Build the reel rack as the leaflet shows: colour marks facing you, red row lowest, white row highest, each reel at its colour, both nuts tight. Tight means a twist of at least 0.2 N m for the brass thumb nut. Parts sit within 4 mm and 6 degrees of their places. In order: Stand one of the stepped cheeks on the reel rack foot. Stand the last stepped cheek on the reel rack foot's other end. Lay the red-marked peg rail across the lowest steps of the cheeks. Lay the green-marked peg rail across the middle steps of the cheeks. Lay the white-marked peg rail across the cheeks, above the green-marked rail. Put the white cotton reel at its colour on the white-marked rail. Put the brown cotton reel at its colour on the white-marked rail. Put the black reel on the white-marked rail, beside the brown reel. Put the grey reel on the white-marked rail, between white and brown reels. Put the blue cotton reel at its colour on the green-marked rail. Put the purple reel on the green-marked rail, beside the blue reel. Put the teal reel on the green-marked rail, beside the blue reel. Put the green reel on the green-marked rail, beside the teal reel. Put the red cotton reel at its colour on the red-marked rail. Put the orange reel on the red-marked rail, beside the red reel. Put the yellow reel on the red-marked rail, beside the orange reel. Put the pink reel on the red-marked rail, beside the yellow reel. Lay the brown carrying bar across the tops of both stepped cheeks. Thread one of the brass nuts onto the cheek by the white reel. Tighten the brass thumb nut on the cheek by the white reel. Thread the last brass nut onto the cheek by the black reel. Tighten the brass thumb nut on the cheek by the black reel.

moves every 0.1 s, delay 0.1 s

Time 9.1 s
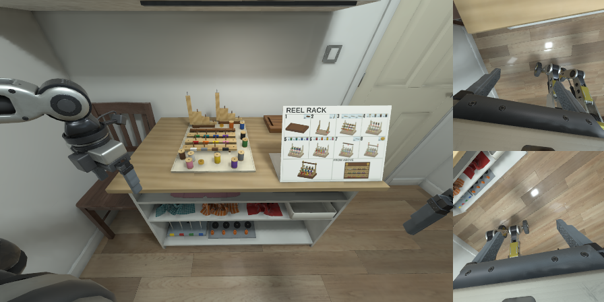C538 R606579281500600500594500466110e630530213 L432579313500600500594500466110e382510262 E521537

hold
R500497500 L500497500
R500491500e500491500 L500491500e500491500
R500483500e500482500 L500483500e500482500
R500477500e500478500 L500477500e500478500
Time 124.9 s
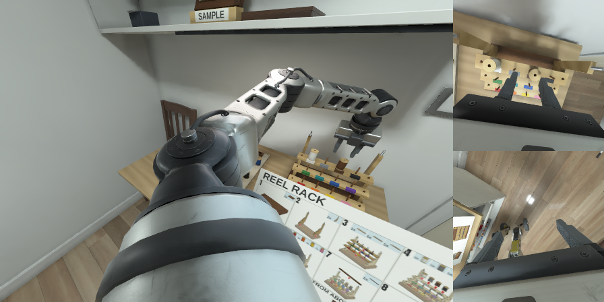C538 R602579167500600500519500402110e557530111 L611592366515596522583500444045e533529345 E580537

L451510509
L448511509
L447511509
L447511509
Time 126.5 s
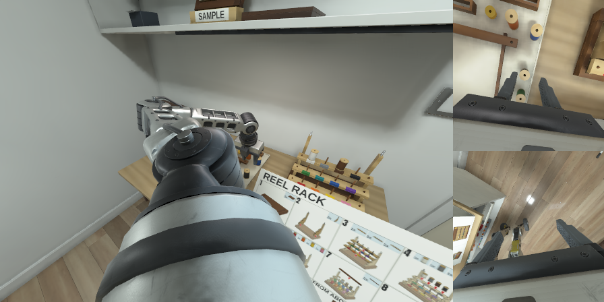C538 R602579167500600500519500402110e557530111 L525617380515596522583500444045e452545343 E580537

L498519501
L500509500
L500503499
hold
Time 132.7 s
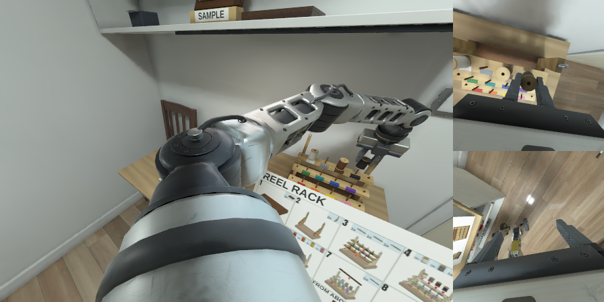C538 R602579167500600500519500402110e557530111 L628597358514597521583500444029e551534330 E580537

L500518500
L500517500
L500511500
L500505500
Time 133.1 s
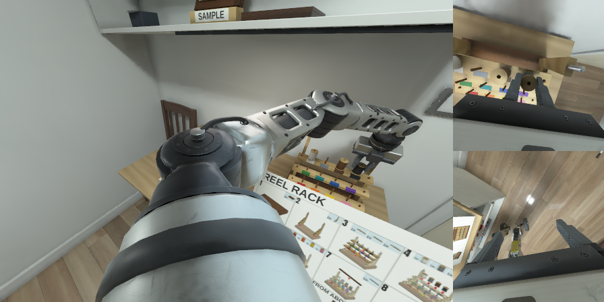C538 R602579167500600500519500402110e557530111 L628604358514597521583500444029e552537329 E580537

hold
hold
L500501500500500500511
hold
hold
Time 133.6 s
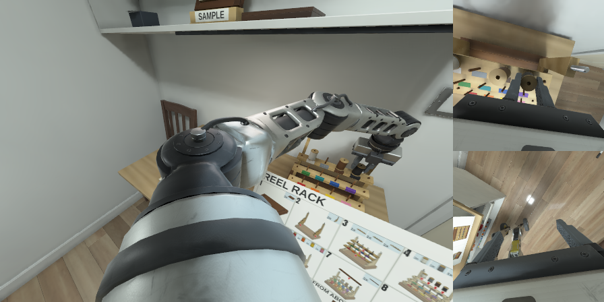C538 R602579167500600500519500402110e557530111 L629604358514597521583500444029e552537329 E580537

hold
L500493500
L500482500
L497477500500501500500
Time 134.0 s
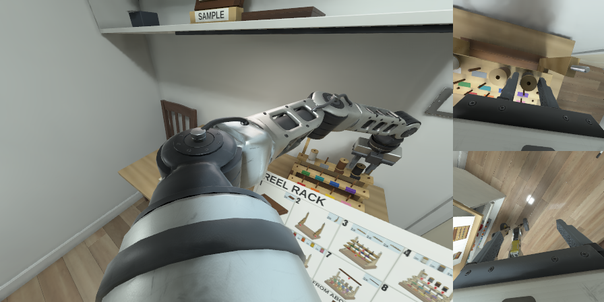C538 R602579167500600500519500402110e557530111 L628604358514597521583500444040e552537329 E580537

L492480499500502500500
L483488498501503500500
L472497497501506499500
L462503496501508499506e457488534
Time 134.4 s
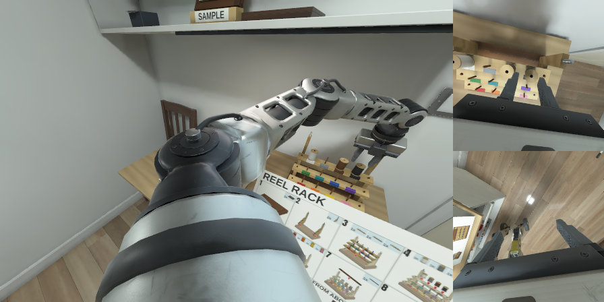C538 R602579167500600500519500402110e557530111 L625596357515596522581501442040e546531336 E580537

L455505494501510499500e451489532
L451506492501511498500e449494529
L449506492501511498500
L450506493501511499500
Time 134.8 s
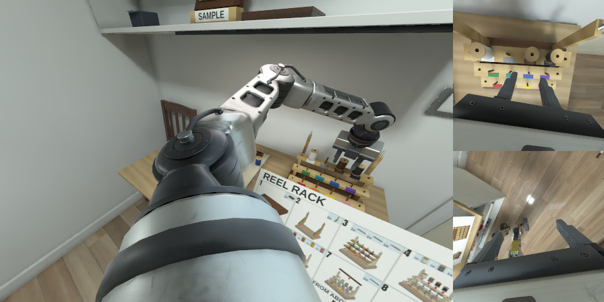C538 R602579167500600500519500402110e557530111 L606597355521595521572500431046e525527349 E580537

L452506493501511499500
L457505494501510499500
L464504495501508499500
L474503496501506500500
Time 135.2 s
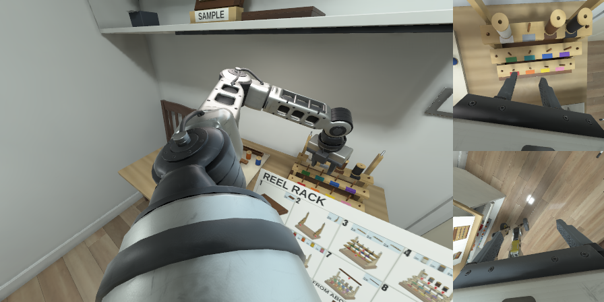C538 R602579167500600500519500402110e557530111 L585599351527594520560499420046e502531356 E580537

L484502498501504500500
L492501499500502500500
L497501499
hold
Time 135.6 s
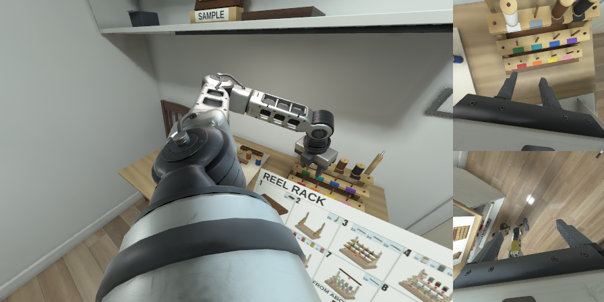C538 R602579167500600500519500402110e557530111 L577600350529594519555500416046e493534357 E580537

hold
hold
B500500504
B500500518
L499500501 B500500536
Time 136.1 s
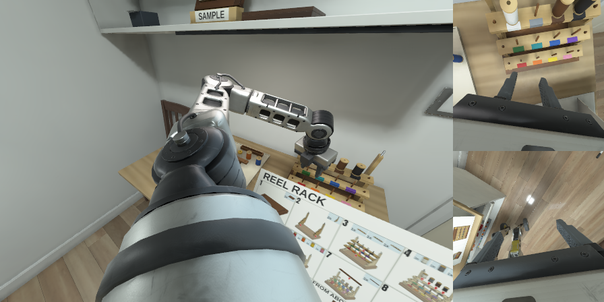C538 R602579167500600500519500402110e557530111 L577600350529594519555500416046e493534357 E580537

R500500502 B500500551
L499500501 B500500559
B500500560
B500500555
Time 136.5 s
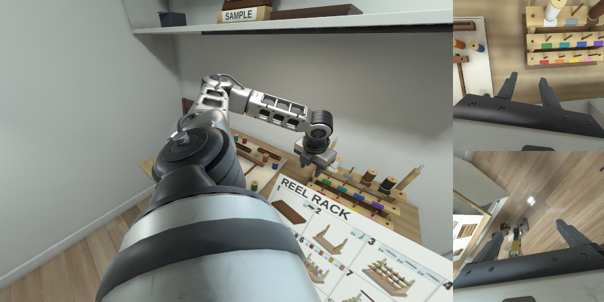C538 R602579167500600500519500402110e557530111 L577600350528594519555500416046e493534357 E580537

L500500500 B500500543
B500500526
R500500499 L501500499
R500500498
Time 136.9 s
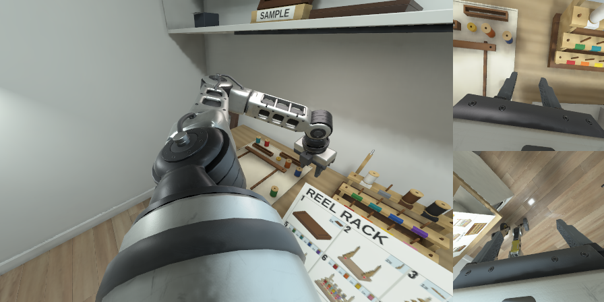C538 R602579167500600500519500402110e557530111 L577600350529594518555500416046e492534356 E580537

hold
hold
hold
E495501
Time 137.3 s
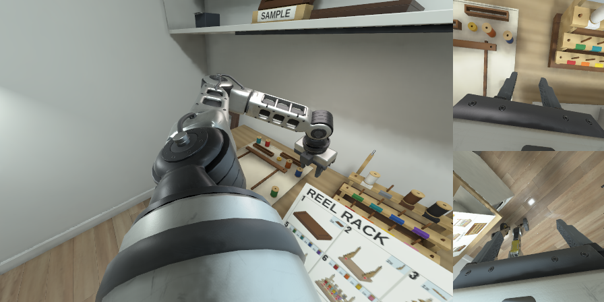C538 R602579167500600500519500402110e557530111 L577600350529594519555500416046e493534357 E580537

E474504
E443508
E410513
E389516
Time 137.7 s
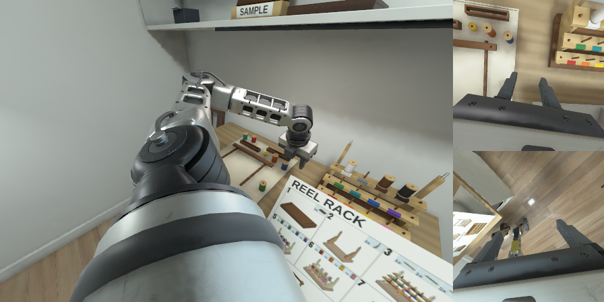C539 R610579181500600500533500406110e572530120 L559600359526594522566500425046e475533354 E572538

E385517
E399515
E430511
hold
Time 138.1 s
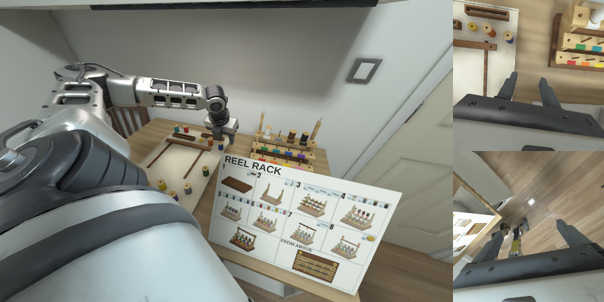C543 R619577236500600500572500431110e613528164 L493598371513594532593500463046e420532328 E545542

hold
hold
hold
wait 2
L500499499
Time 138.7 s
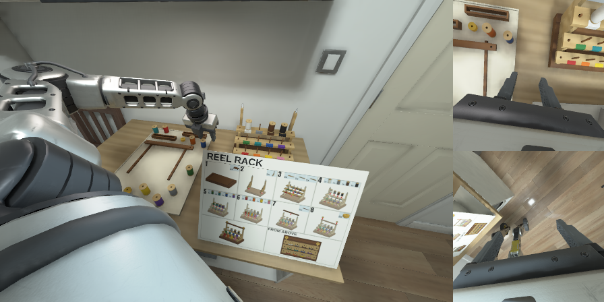C544 R618577246500600500578500437110e619528174 L481598370510594533596500471046e412531321 E540543

L497495497500502500500
L493492492501504500500
L486500484501508499500
L479511476501511499500
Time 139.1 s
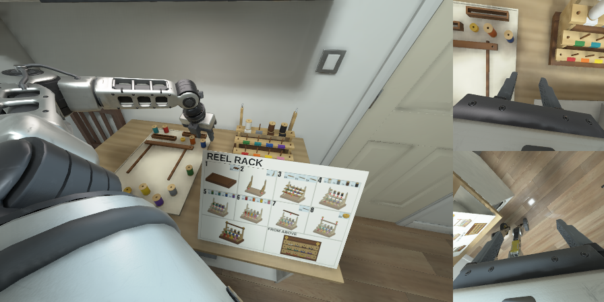C544 R618577246500600500578500437110e618528174 L477596366513594533594500465046e407534316 E540543

L473518471502514499500
L472519468502516499500
L471519467502516499500e473517451
L471520467502516499500e476513448
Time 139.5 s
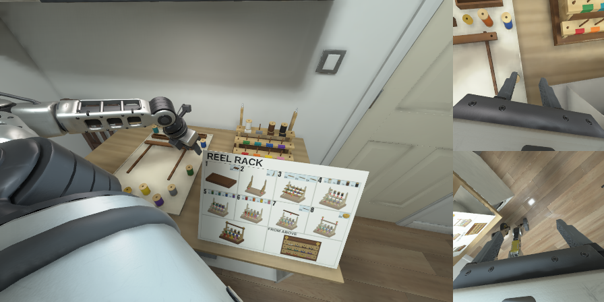C544 R618577246500600500578500437110e619528174 L465604352521592532583500445046e394541297 E540543

L472520466501516499500e480506448
L471520466501516499500e485502448
L472519468501515499500e489497452
L474518471501514499500e493492460
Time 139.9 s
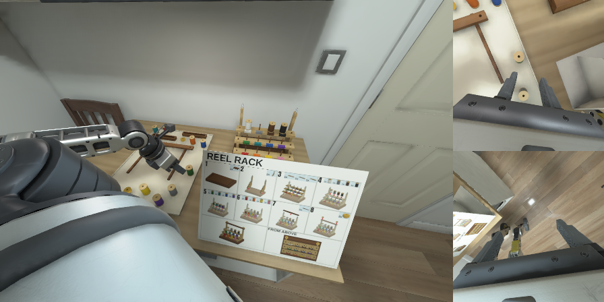C544 R618577246500600500578500437110e619528174 L455612339529591528570500428046e388542279 E540543

L480517476501511499500e497492472
L486516484501508499500e499496483
L493514492
L497510497500502500500
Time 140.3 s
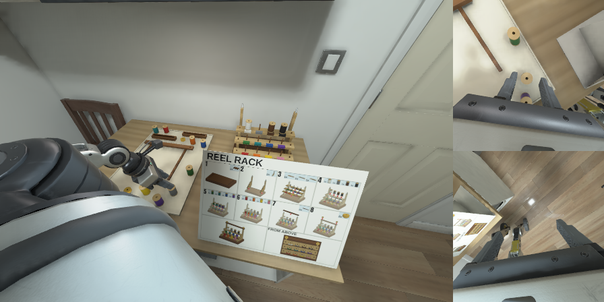C544 R618577246500600500578500437110e619528174 L447619330534590525559500419046e386540266 E540543

L500505500
L500502500
hold
hold
hold
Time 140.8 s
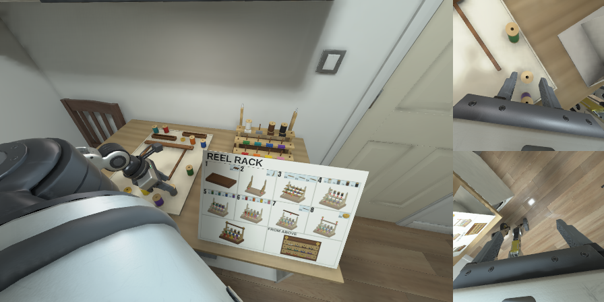C544 R618577246500600500578500437110e619528174 L447621330535590525558500418046e386540266 E540543

L502508502
L504516504499500500500
L503520503
L501519501e502508509
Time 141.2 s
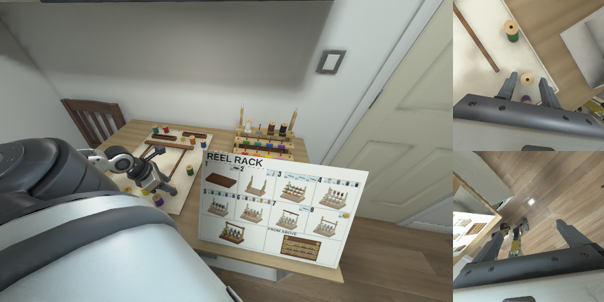C544 R618577246500600500578500437110e619528174 L448626331535591524558500418046e387541269 E540543

L500514500e502508505
L500509500
hold
hold
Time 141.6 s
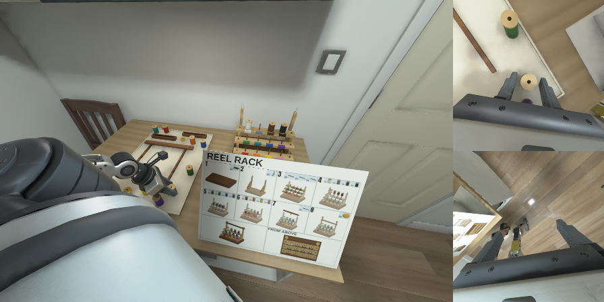C544 R618577246500600500578500437110e619528174 L448631331535591524558499418046e387544272 E540543

hold
L500500500500500500460
L500500500500500500460
L500500500500500500469
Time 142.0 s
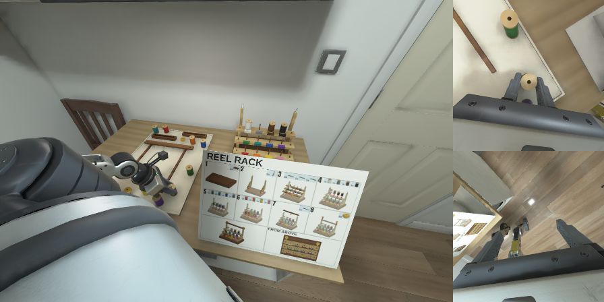C544 R618577246500600500578500437110e619528174 L448631331535591524558500418029e387544273 E540543

hold
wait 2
L500487500
L502474502500499500500
L511470508500497500500e500497500
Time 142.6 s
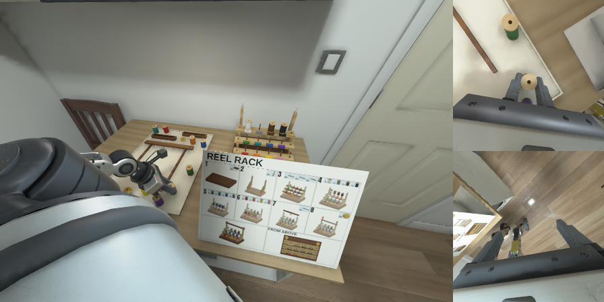C544 R618577246500600500578500437110e619528174 L448627331535591524558500418028e387543272 E540543

L521472516500495500500e502505512
L530476523500493500500e506508529
L535480527500491500500
L537481530500491500500e515493554
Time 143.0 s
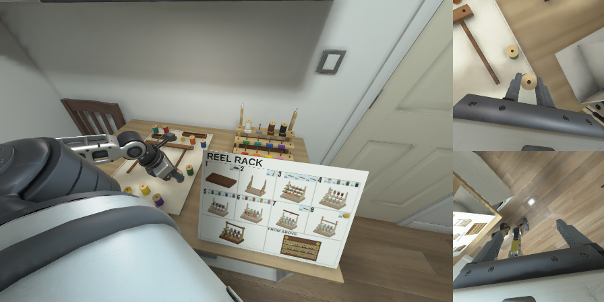C544 R618577246500600500578500437110e619528174 L458616339532591527565499424028e388543277 E540543

L539481531500491500500e520483559
L540481530500490500500
L540480529501490500500
L539480530501490500500
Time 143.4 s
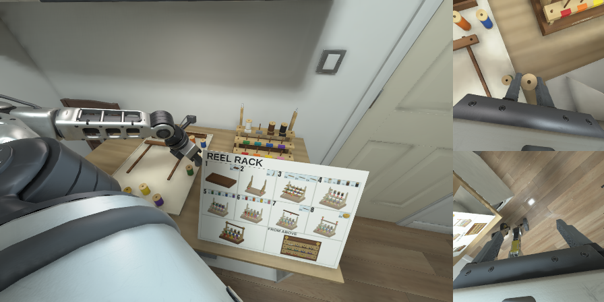C544 R618577246500600500578500437110e618528174 L475608352528591531575500434028e396538301 E540543

L539480530500490499500
L540480530500490499500
L539480530500490500500
L539481529500490500500e543482530
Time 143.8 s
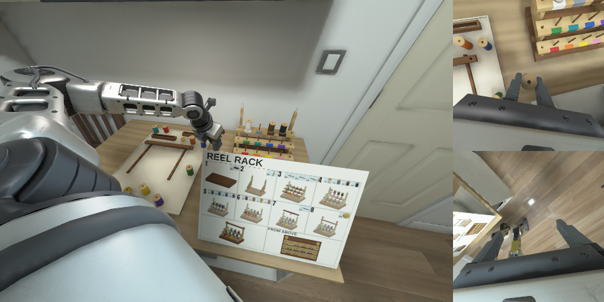C544 R618577246500600500578500437110e619528174 L492599366523591535584500446028e411533320 E540543

L539481529500491500500e545483526
L539480530501491500500e547485522
L539481530501490500500e548487518
L539479530501490500500e549487514
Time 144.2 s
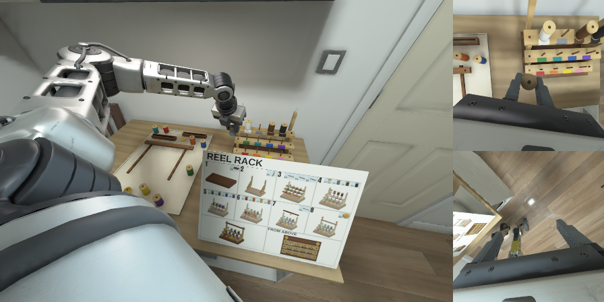C544 R618577246500600500578500437110e619528174 L509591379517591538591500459028e431526333 E540543

L539479529500491500500
L539480529500491499500
L538483530501490500500
L537492529501491500500
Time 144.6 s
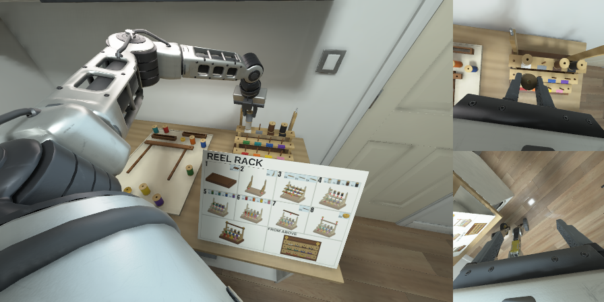C544 R618577246500600500578500437110e619528174 L526582393512591540596499473028e453522338 E540543

L534503526501492500500
L522517518501494500500
L510525509
L502522504e509509500
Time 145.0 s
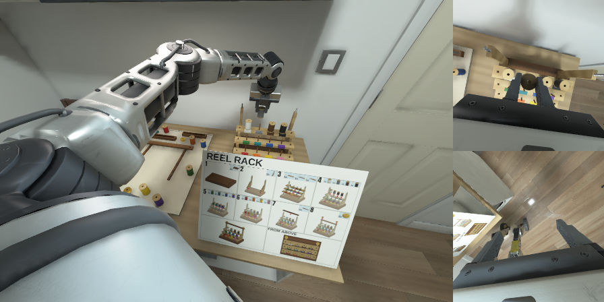C544 R618577246500600500578500437110e618528174 L538585402507591541599500483028e475525337 E540543

L500514501
L500507500
L499503500
hold
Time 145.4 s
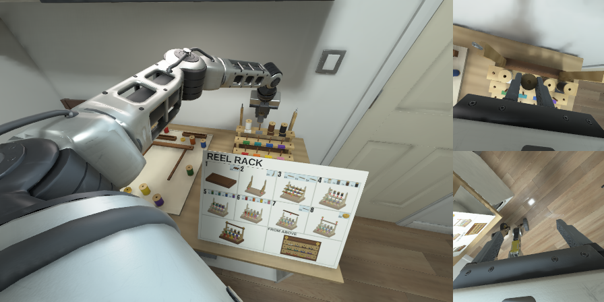C544 R618577246500600500578500437110e618528174 L539591402507591542599500483028e477528337 E540543

hold
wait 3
L501501499
L502503498499499500500
L502505498
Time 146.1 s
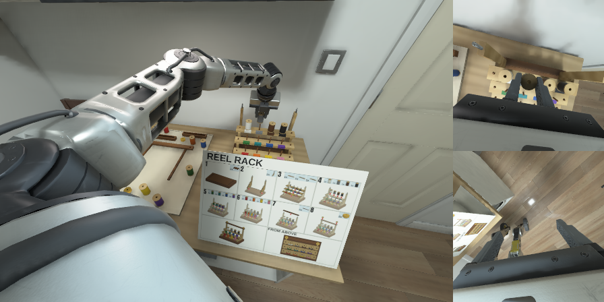C544 R618577246500600500578500437110e619528174 L539591402507591542599500483028e477528337 E540543

L501506499500500500500
L500508500
L500511500
L500515500
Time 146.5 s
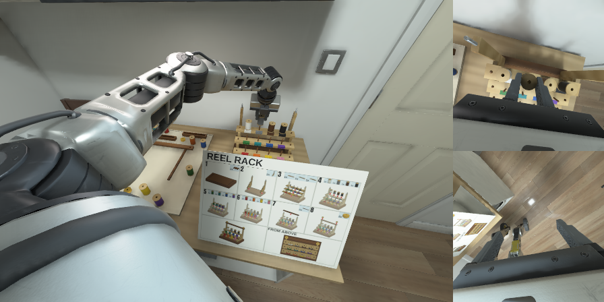C544 R618577246500600500578500437110e619528174 L539594402507591541599500484028e478530337 E540543

L500519500
L500516500
L500511500
L500505500
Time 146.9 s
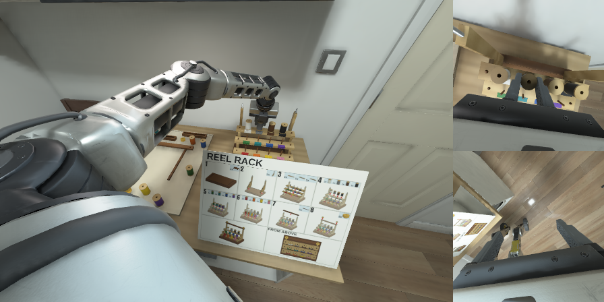C544 R618577246500600500578500437110e619528174 L539601402507591541599500484028e479534337 E540543

L500502500
hold
hold
L500502500500500500511
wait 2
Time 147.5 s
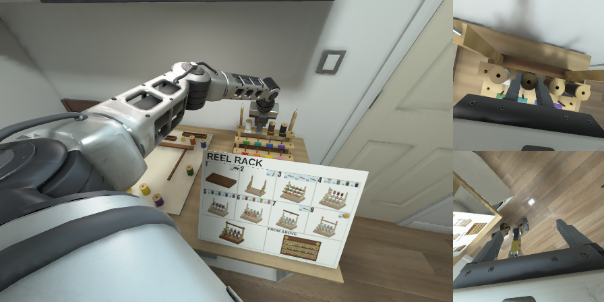C544 R618577246500600500578500437110e619528174 L539602402507591542599500484028e479534337 E540543

L500500500
L500492500
L500480500
L497471500
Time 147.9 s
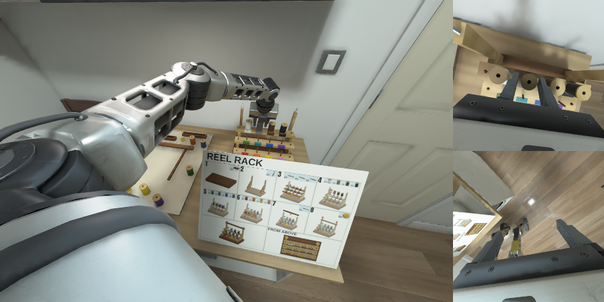C544 R618577246500600500578500437110e618528174 L539601402507591541599500484039e479534337 E540543

L491469500499500501500e490482502
L482477501498500501506e482484502
L471491502498500500500e473491505
L461502502497500500500e465496505
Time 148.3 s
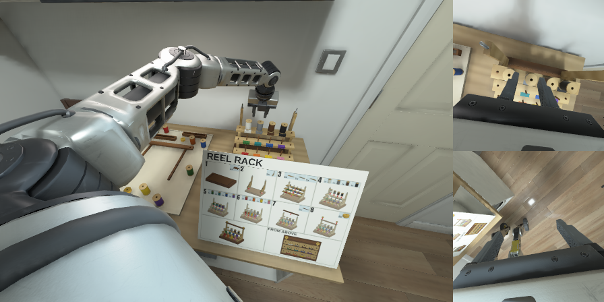C544 R618577246500600500578500437110e618528174 L535589402507591540599500484041e474527338 E540543

L453507502497500501500
L450508502496500501500
L449508502496500501500
L448509502496500501500
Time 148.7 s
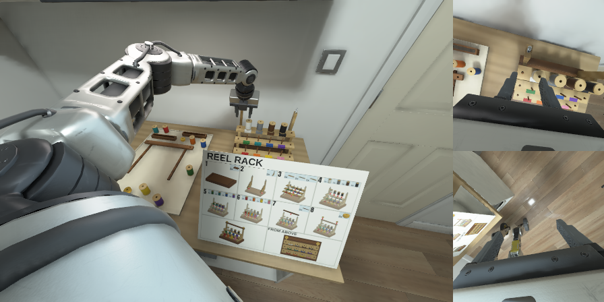C544 R618577246500600500578500437110e619528174 L513591402506593535599500484045e452527339 E540543

L448509502496500501500
L449510501496500500500e466502493
L449510501497499500500
L451514501497499501500
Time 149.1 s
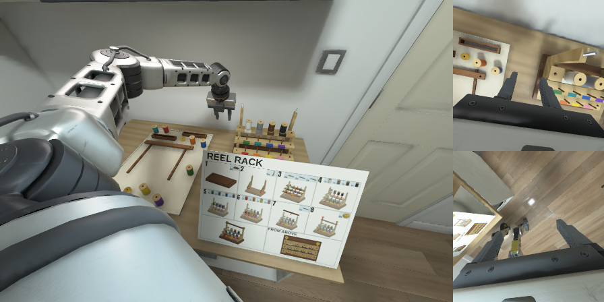C544 R618577246500600500578500437110e619528174 L490595403506595530599499484045e436528335 E540543

L454522502497500501500
L461531502497500501500
L471538501
L482539501499500500500
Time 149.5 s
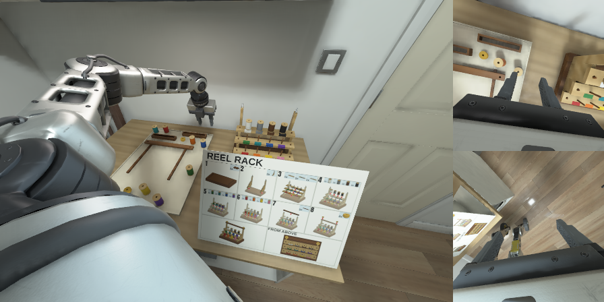C544 R618577246500600500578500437110e619528174 L473604403504596527599500484045e430532332 E540543

L491534500499500500500
L497526500
L500517500
L500509500
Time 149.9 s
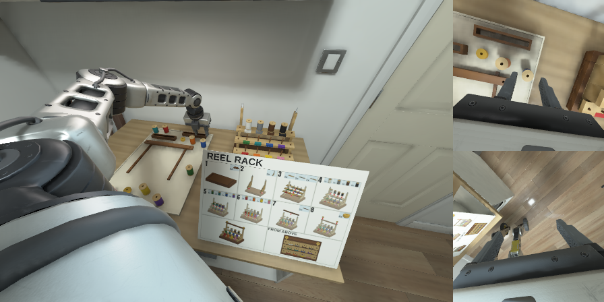C544 R618577246500600500578500437110e619528174 L468619403504597525599500484045e431537333 E540543

hold
hold
hold
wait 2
L500509500e505500502
